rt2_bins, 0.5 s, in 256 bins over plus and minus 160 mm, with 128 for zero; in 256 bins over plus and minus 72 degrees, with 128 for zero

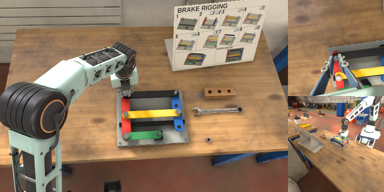R 478 -280 930, 0 -1 -100, -4 -100 1, 18. Base. Camera 76 -222 1812, 38 -14 -91, -23 -97 5

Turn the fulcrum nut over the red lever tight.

0 127 128 128 128 128 95 255 128 128 128
